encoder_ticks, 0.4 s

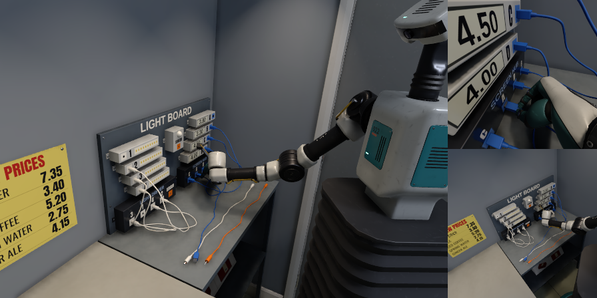R joints 27 23 47 -30 -65 134, 501 -593 43, 49 -29 -82, -51 -86 0, 0, tips 14 39 123, 16 54 125, 6 44 66, -10 41 59, -21 40 53. Torso joints 457. Base. Camera 515 673 701, -8 -92 -38, -100 6 6
2359,2307,2582,1705,1308,3577,0,14,39,123,16,54,125,6,44,66,-10,41,59,-21,40,53,457,0,0,2048

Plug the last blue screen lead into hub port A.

2411,2300,2501,1679,1356,3591,0,16,48,120,18,41,121,6,44,66,-10,42,58,-21,41,53,457,0,0,2048
